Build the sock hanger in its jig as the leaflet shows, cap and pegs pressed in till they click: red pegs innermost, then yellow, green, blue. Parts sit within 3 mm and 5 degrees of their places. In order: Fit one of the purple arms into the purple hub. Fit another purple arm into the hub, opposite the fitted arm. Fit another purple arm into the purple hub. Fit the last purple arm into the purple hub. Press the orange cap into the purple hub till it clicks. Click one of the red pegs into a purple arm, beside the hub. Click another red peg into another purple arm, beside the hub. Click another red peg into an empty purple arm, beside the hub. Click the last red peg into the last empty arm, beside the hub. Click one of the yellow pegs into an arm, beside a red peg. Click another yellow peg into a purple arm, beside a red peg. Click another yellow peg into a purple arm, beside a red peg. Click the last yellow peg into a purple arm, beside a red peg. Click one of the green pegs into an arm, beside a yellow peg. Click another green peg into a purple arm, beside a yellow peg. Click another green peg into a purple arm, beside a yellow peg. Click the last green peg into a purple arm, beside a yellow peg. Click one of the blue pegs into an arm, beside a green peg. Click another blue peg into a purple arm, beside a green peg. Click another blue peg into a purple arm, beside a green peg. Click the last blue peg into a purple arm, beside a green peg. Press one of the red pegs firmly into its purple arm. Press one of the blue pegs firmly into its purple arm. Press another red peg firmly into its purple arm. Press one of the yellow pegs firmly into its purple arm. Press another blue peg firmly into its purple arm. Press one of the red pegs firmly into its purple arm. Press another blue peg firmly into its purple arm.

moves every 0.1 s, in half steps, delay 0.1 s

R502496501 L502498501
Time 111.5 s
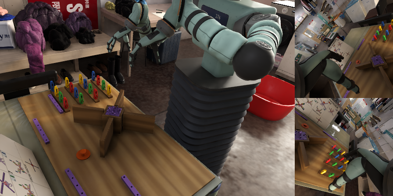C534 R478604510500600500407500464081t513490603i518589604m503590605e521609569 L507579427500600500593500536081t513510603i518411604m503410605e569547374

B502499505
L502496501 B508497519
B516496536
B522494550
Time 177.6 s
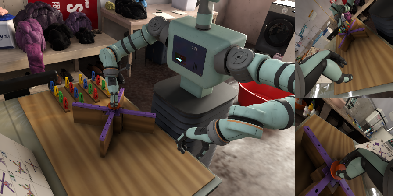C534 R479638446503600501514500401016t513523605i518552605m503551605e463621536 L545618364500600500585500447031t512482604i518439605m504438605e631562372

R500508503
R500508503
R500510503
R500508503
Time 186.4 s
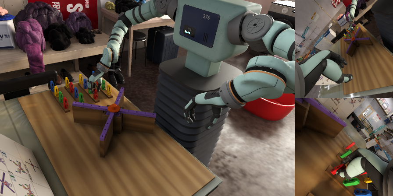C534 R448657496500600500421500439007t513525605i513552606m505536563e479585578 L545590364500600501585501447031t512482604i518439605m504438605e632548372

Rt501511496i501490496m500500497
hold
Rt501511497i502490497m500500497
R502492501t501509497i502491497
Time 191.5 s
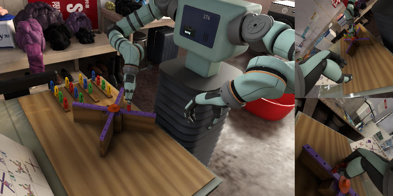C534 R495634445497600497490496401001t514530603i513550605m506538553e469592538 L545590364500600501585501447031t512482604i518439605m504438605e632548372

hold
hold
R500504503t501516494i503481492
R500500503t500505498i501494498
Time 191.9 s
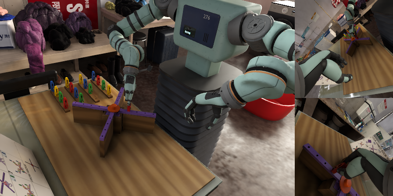C534 R495634445497600496490496401002t514529603i514550605m506538553e469593538 L545590364500600501585501447031t512482604i518439605m504438605e632548372

R500498503t499500500i498500500
R500494503t500499500i495501500
R500480503t501499500i498501500
R497466503t501499499i499501499
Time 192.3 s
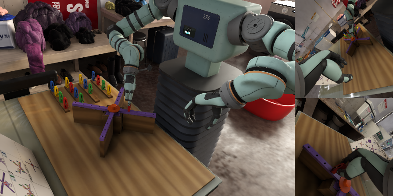C534 R495633445497600497490497401006t513526604i515553606m506538553e469592538 L545590364500600501585501447031t512482604i518439605m504438605e632548372

R478458510500506500500t501496500i498505499m500500502
R456458517500512500500t500495500m500500505
R430470526501520498500t499495501
R410486534501528498500m500500505
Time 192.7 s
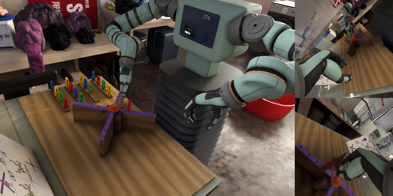C534 R488625447497600497484497401012t514522603i513557605m506537556e466587540 L545590364500600501585501447031t512482604i518439605m504438605e632548372

R403498535501530498500m500500502
R402504537500530500500m500500502
R402508537500530500500m500500502
R403514535501530498500
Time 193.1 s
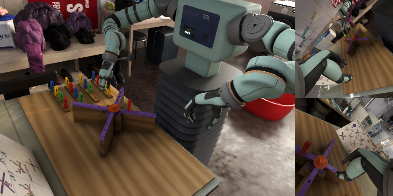C534 R466626455498600498462498408015t513520604i512558605m506537559e464582550 L545590364500600501585501447031t512482604i518439605m504438605e632548372

R403518535500530500500
R405520534500530500500m499500501
R406526535500528500500
R407530534500528500500m500500501
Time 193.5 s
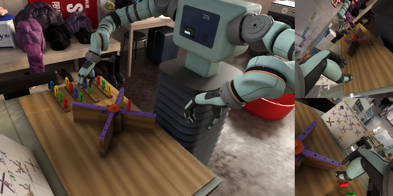C534 R444630462499600499442499419015t513520604i512558605m505537561e464580555 L545590364500600501585501447031t512482604i518439605m504438605e632548372

R410536531500528500500
R416544530500526500500
R427552527502524501500m500499501
R439554521502520501500
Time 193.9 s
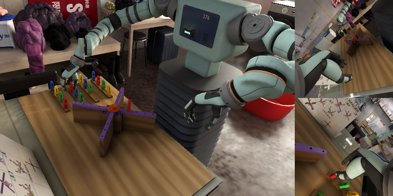C534 R424640469500600499426500433015t513520604i512558605m505537561e465581555 L545590364500600501585501447031t512482604i518439605m504438605e632548372

R464544514499512502500m500500501
R486530507
R497516503
R503508500502500501500
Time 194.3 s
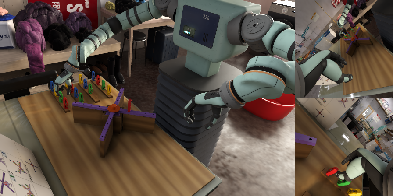C534 R417649471500600499421500438015t513520604i512558605m506537563e466585551 L545590364500600501585500447031t512482604i518439605m504438605e632548372

hold
hold
R502498501
hold
R500498503
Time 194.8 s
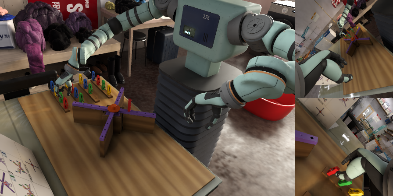C534 R417650471500600500421500438015t513520604i512558605m506537563e467586550 L545590364500600501585501447031t512482604i518439605m504438605e632548372

hold
R502498501
R502504501
R502514501
R502520501
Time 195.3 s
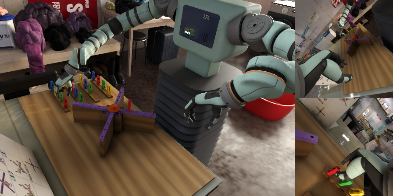C534 R417651471500600500421500438015t513520604i512558605m506537563e467587550 L545590364500600501585501447031t512482604i518439605m504438605e632548372

R503524503t500502500i500498500
R503520503t500504500i500496500
R500512503
R502506501t500504500i500496500
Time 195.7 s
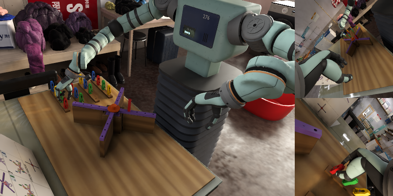C534 R417656471500600500421500438011t513523604i513556605m506537563e468589549 L545590364500600501585501447031t512482604i518439605m504438605e632548372

R502502501t500503500i501496500
Rt500503500i501496500
Rt500499500i500498500
Rt500503499i500497499m500500499
